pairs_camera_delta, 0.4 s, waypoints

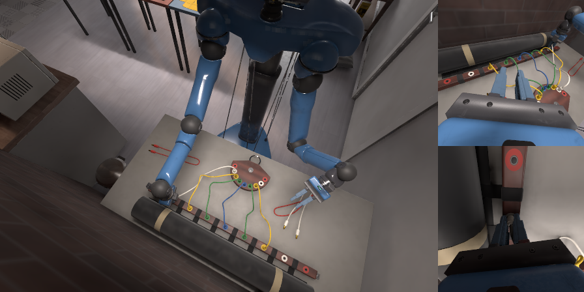R -237 270 1018, 1 42 91, 22 -88 41, 14. L 314 230 815, -78 59 20, -49 -78 39, 22. Base. Camera 1080, -1 -43 -90

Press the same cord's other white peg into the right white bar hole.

R: position x=+0 y=+2 z=+4 rotation rx=-0.8 ry=-17.3 rz=-37.6 grip=-14 | L: position x=+0 y=+0 z=+0 | base forward=+0 left=+0 turn_left=+0.0
